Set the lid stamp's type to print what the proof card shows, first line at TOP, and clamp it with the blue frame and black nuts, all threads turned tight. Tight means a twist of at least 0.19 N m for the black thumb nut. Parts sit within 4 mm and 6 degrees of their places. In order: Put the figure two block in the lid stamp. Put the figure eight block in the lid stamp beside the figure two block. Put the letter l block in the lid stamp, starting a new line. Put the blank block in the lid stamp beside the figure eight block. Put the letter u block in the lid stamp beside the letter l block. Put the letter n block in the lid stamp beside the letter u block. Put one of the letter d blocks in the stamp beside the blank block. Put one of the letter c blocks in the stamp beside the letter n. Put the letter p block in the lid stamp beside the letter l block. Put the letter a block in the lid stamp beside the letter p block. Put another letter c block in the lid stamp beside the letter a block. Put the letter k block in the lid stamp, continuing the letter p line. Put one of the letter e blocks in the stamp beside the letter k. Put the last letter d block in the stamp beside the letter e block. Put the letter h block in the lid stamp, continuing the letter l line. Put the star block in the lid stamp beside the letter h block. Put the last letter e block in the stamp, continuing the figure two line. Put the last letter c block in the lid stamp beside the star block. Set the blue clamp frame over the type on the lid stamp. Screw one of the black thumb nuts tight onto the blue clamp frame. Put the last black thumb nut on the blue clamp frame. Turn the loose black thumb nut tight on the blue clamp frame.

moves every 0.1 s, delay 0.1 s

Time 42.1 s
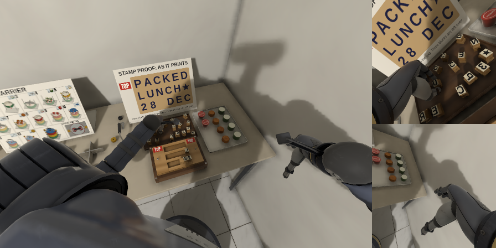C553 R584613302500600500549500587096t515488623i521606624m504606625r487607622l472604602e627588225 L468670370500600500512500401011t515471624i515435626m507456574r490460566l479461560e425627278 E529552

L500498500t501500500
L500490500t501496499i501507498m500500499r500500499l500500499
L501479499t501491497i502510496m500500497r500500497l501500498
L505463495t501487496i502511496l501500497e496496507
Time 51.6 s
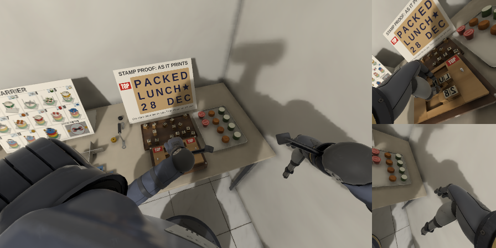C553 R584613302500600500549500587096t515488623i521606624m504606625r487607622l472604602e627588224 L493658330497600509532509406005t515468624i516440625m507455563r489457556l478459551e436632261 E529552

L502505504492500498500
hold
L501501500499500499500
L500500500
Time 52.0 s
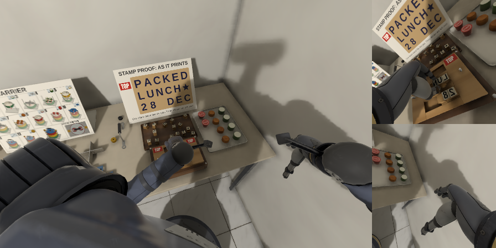C553 R584613302500600500549500587096t515488623i521606624m504606625r487607622l472604602e627588224 L494660331499600500532500405005t515468624i516440625m507455563r489457556l478459551e438633263 E529552

hold
Lt502492498i501508498
L500499500t500497499i500503499
Lt500501500i500499500
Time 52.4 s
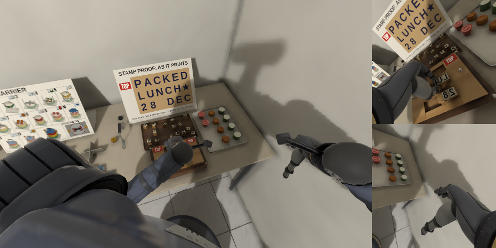C553 R584613302500600500549500587096t515488623i521606624m504606625r487607622l472604602e627588224 L494660331500600500532500405006t515468624i516440625m507455563r489457556l478459551e438633263 E529552

L500499500t500502500i500498500
L500498500t500503500i500497500
hold
L500497500t500501500m500500501r500500501
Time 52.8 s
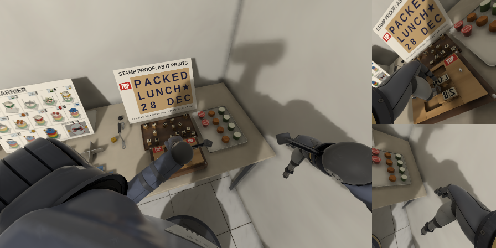C553 R584613302500600500549500587096t515488623i521606624m504606625r487607622l472604602e627588224 L494659331500600500532500405010t515471624i516437625m507455563r489457556l478459551e438633263 E529552

L498489502500502500500i500499500m500500502r501503503l501502503
L496481508500506500500i500499500m500501507r500502506l501502505e494498515
L488483526499517500500t500501500i500499500m500501505r500501504
L480489545499529500500m500503505r500500503
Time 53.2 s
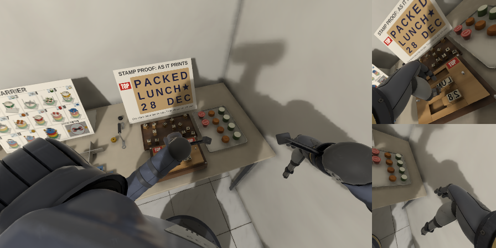C553 R584613302500600500549500587096t515488623i521606624m504606625r487607622l472604602e626588225 L493654334500600500526500403011t515472624i516435625m507456567r490460560l479461555e436632266 E529552

L475495554500535500500m500502504r500500502l500500502
L475498555500536499500r500500502
L475500555500536499500r500500502l500500502
L476502555501536499500m500499501r500500502
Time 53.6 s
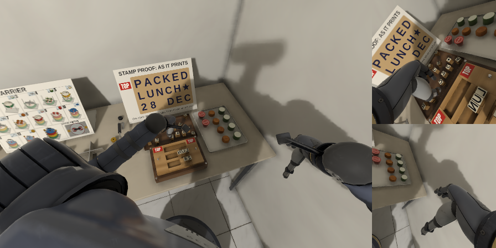C553 R584613302500600500549500587096t515488623i521606624m504606625r487607622l472604602e627588224 L483652356499600499475499403011t515472624i516435625m507458572r490460563l478461557e418623281 E529552

L476509554501535499500m500499501r500500502l501500502
L477516551501532499500r500500502
L482523538501523499500m500499501
L489526523501514499500m500499501
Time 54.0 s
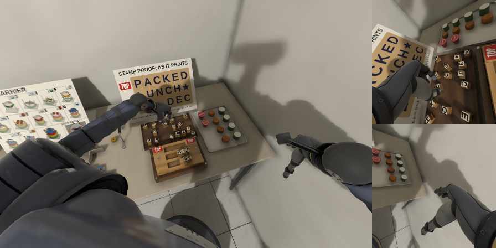C553 R584613302500600500549500587096t515488623i521606624m504606625r487607622l472604602e627588224 L473657377499600500433499426011t515472624i516435625m507458573r490460565l479461559e406607298 E529552

L495518509m499499501
Lm499499501
hold
L500500500500500500500i499500500
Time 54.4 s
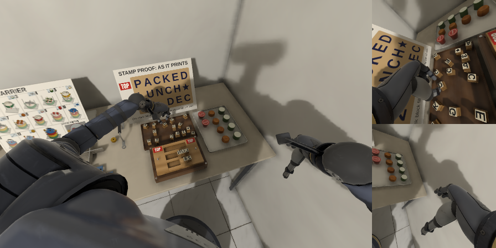C553 R584613302500600500549500587096t515488623i521606624m504606625r487607622l472604602e627588225 L471663381500600500427500432012t515472624i516435625m506457574r490460566l479461559e407606302 E529552

hold
L500502500
L500509500
L500516499500499500500
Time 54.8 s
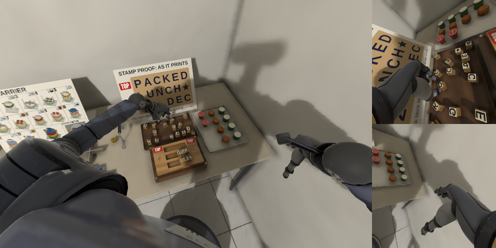C553 R584613302500600500549500587096t515488623i521606624m504606625r487607622l472604602e627588224 L471663381500600500427500432012t515472624i515434625m506456574r490460566l479461559e407606302 E529552

L501517499
L500514500
L500508501
L500504500
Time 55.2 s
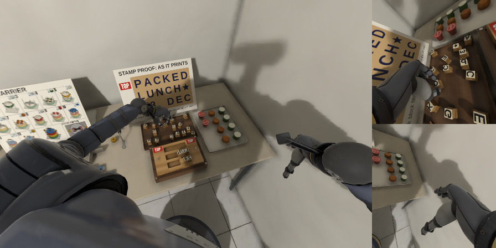C553 R584613302500600500549500587096t515488623i521606624m504606625r487607622l472604602e627588224 L471670381500600500427499431012t515472624i515434625m506456574r490460566l479461559e409608301 E529552

hold
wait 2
L500501500t500496500i501505500
hold
Lt500496500i501505500
